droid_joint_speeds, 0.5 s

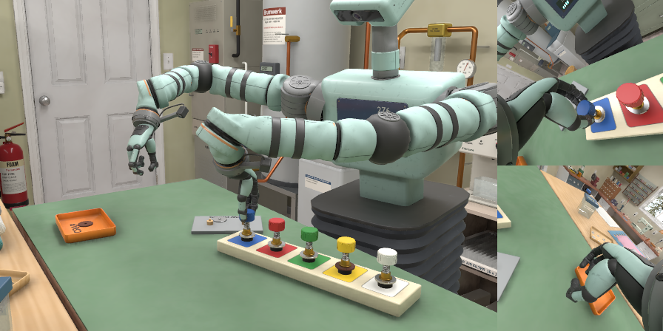R joints 75 93 -65 104 113 -53 30, 540 -328 979, -5 17 -98, 96 29 0, 14, tips 14 20 90, 14 58 92, 6 36 62. L joints 95 11 -58 41 158 -132 -53, 505 -53 943, 0 0 -100, 90 44 0, 25, tips 13 -19 104, 20 -58 106, 5 -57 105. Torso joints 205. Base. Camera 1191 575 1263, -72 -65 -23, -67 74 0

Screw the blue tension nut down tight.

[0.00, 0.01, 0.00, 0.00, 0.00, 0.00, 0.00, 0.82, 0.000, 0.000, 0.000, 0.000, 0.000, 0.000, 0.000, 0.000, 0.000, -0.36, 0.46, 0.18, 1.01, -0.88, 1.14, 0.89, 0.59, -0.002, 0.006, 0.000, 0.001, -0.006, 0.000, 0.000, -0.006, 0.000, -0.001, 0.000, 0.000, 0.000]
